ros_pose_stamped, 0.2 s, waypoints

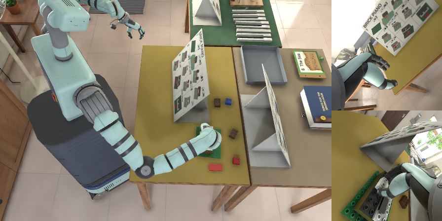R 446 -452 853, 1 0 -100, 61 79 1, 27, tips 14 19 105, 17 59 105, 3 59 105. L 447 201 959, 0 0 -100, -82 57 0, 39, tips 12 -13 104, 18 -65 105, 3 -65 105. Base. Camera -3 -830 2014, 27 44 -86, 85 -53 0
right_pose: {position: {x: 0.4461, y: -0.4518, z: 0.8532}, orientation: {x: 0.321, y: 0.947, z: 0.004, w: 0.003}}
right_gripper: {position: 0.0271}
right_thumb: {thumb_x: 0.0136, thumb_y: 0.0194, thumb_z: 0.1046}
right_index: {index_x: 0.0168, index_y: 0.0591, index_z: 0.1055}
right_middle: {middle_x: 0.0034, middle_y: 0.0592, middle_z: 0.1051}
left_pose: {position: {x: 0.4472, y: 0.2015, z: 0.9586}, orientation: {x: 0.461, y: -0.887, z: 0.001, w: 0.001}}
left_gripper: {position: 0.0387}
left_thumb: {thumb_x: 0.0124, thumb_y: -0.0135, thumb_z: 0.1041}
left_index: {index_x: 0.0178, index_y: -0.0646, index_z: 0.1050}
left_middle: {middle_x: 0.0032, middle_y: -0.0649, middle_z: 0.1051}
base: {forward: 0.0000, left: 0.0000, turn_left: 0.000}

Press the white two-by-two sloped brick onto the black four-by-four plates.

right_pose: {position: {x: 0.4441, y: -0.4508, z: 0.8516}, orientation: {x: 0.320, y: 0.947, z: 0.003, w: 0.003}}
right_gripper: {position: 0.0123}
right_thumb: {thumb_x: 0.0136, thumb_y: 0.0303, thumb_z: 0.1026}
right_index: {index_x: 0.0167, index_y: 0.0527, index_z: 0.1043}
right_middle: {middle_x: 0.0036, middle_y: 0.0559, middle_z: 0.1043}
left_pose: {position: {x: 0.4472, y: 0.2017, z: 0.9587}, orientation: {x: 0.461, y: -0.887, z: 0.001, w: 0.001}}
left_gripper: {position: 0.0392}
left_thumb: {thumb_x: 0.0126, thumb_y: -0.0132, thumb_z: 0.1041}
left_index: {index_x: 0.0178, index_y: -0.0651, index_z: 0.1050}
left_middle: {middle_x: 0.0032, middle_y: -0.0657, middle_z: 0.1054}
base: {forward: 0.0006, left: 0.0000, turn_left: 0.000}
